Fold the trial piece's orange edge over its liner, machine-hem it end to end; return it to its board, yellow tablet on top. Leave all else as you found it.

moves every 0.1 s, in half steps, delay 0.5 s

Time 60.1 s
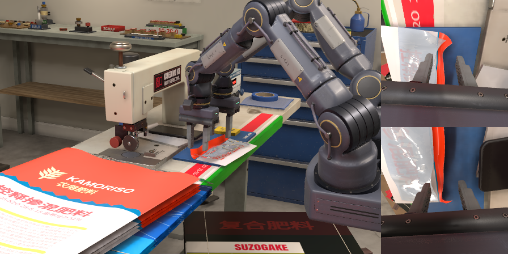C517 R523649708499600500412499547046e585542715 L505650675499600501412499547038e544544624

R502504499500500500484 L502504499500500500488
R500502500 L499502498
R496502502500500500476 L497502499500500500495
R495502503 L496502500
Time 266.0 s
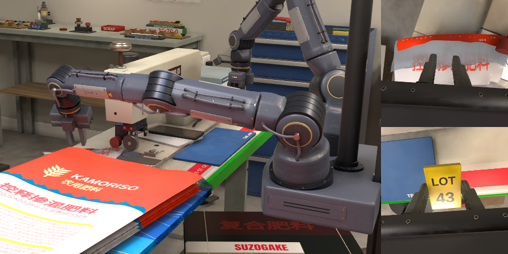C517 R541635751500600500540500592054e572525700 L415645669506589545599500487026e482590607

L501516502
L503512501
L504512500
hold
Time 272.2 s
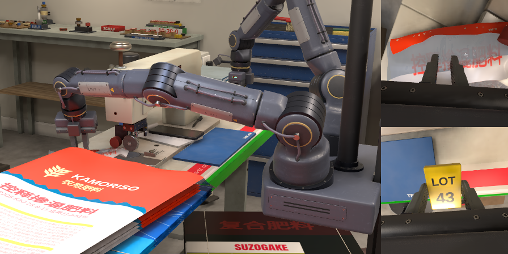C517 R541635751500600500540500592054e572525700 L419650662504596526600494507020e483584606

L511498495484440494500
L509498496484444494500
L509500496487446495500
L509500496490456498500
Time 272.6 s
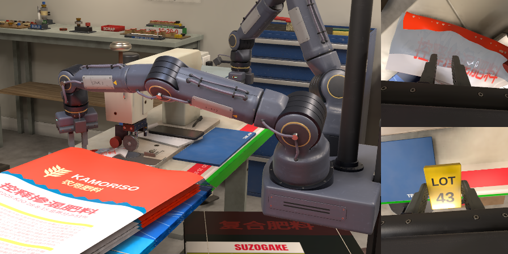C517 R541635751500600500540500592054e572525700 L417649661498599515586494550024e484581610

L507498497490468498500
L505498497495484498500
hold
hold
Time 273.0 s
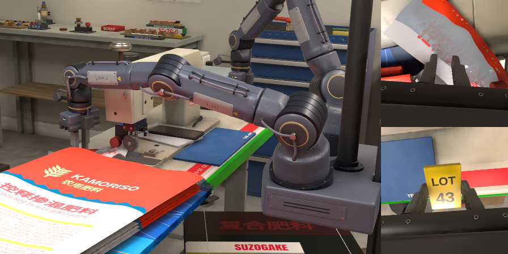C517 R541635751500600500540500592054e572525700 L419649661498600503557499582024e486583617

hold
hold
L501504502501490502503
L500510504502478504500
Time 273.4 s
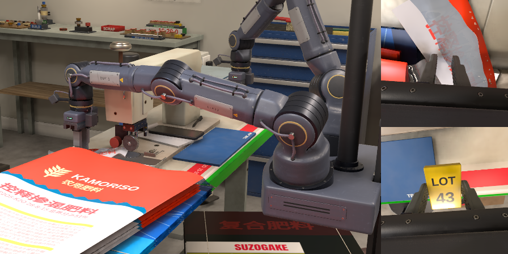C517 R541635751500600500540500592054e572525700 L420649660499600497539503592024e487586620

L500512504503478501500
L501510502503484501500
L503514501
L503512496
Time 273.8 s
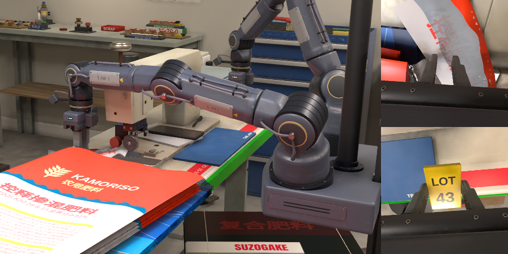C517 R541635751500600500540500592054e572525700 L419650660499600497536503593024e487587620

L503516496
L502514499
hold
L504504498
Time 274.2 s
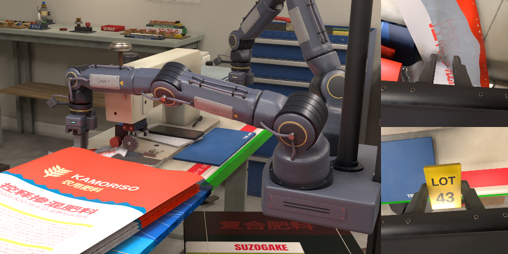C517 R541635751500600500540500592054e572525700 L419653661498600499525502597027e487588621

L504504498
hold
hold
hold
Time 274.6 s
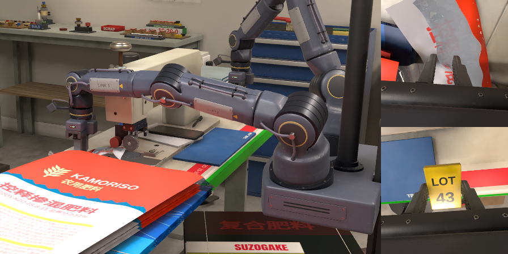C517 R541635751500600500540500592054e572525700 L419655661498600499525502597027e487589621

L504504498500500500493
hold
hold
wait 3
L504502498498500501490
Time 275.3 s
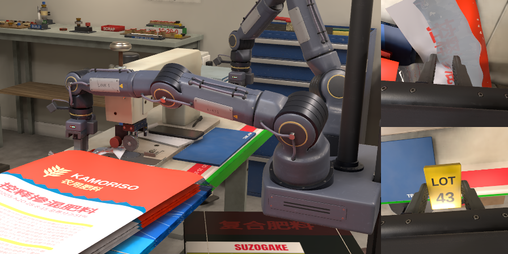C517 R541635751500600500540500592054e572525700 L419655661498600499524501597027e486589620

L504504498498500501490
hold
L503504496500500500495
L503504496500500500495
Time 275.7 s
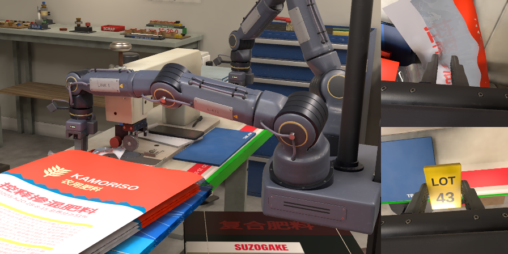C517 R541635751500600500540500592054e572525700 L419655661498600499524501597020e486589620

hold
hold
hold
hold
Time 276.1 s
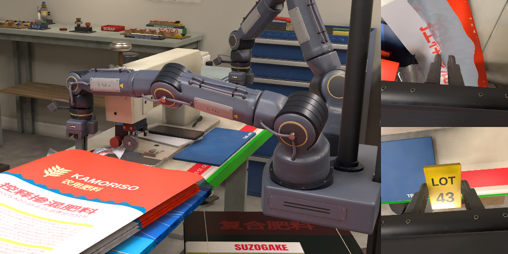C517 R541635751500600500540500592054e572525700 L419655662497600499524502597003e486589620

hold
hold
hold
hold
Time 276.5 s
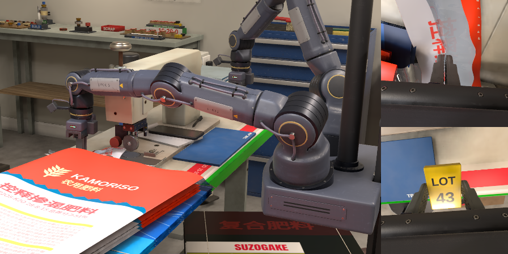C517 R541635751500600500540500592054e572525700 L419655661497600499524502597002e486588620

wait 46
L503492496507508497500
L503480496516514492500
L502470495522518490500
L501466493523522489500
L504466494523524489500
L507468492523522489500
L512468488523520489500
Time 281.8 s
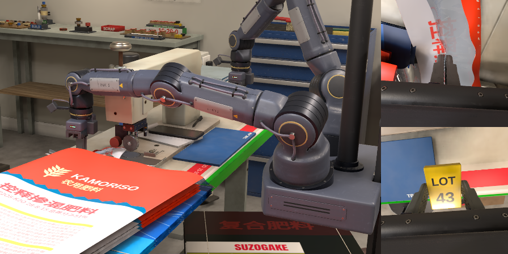C517 R541635751500600500540500592054e572525700 L419654661499600503527498596002e486587618

L515468484523518489500e494514487
L517472485519514489500e496506482
L516480488514510491500e497498479
L512488492e494494487
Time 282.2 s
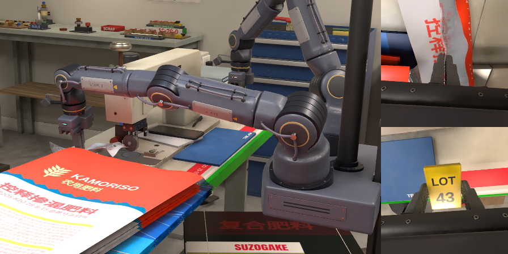C517 R541635751500600500540500592054e572525700 L419647661510598519542478588002e484591615

L507496497502502499500
hold
L504498498
hold
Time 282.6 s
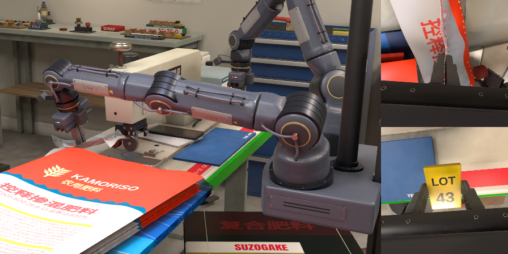C517 R541635751500600500540500592054e572525700 L421641658521592533549461578002e483591611

hold
hold
hold
hold
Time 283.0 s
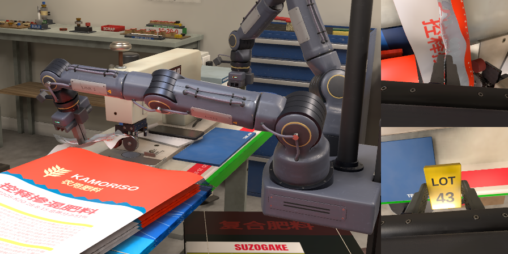C517 R541635751500600500540500592054e572525700 L422640657522591534550459576002e482590610

L506500499
hold
hold
hold
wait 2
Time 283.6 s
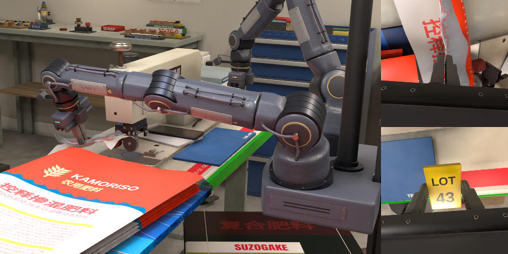C517 R541635751500600500540500592054e572525700 L422640657522591534550460576002e482590609

hold
hold
hold
hold
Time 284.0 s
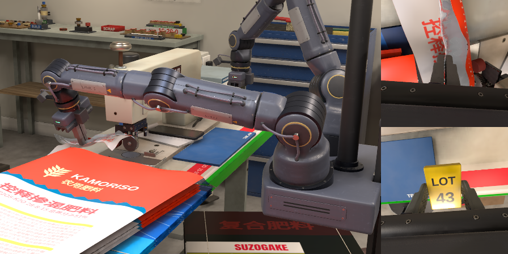C517 R541635751500600500540500592054e572525700 L422641658522591534550460576002e482589609

L515488484500518500500
L526480472500534500500
L533484473500526500500
L535492481
L536492483498502501500
L535494485
R502498499 L534496483498500501500
L544494481
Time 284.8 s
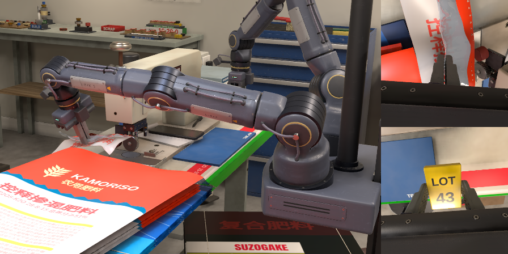C517 R541635751500600500540500592054e572525700 L426638654527592530562460567002e482584604

L567492472499500503500
L586490467495498504500
L596492465490490507500
L598496468488482508500
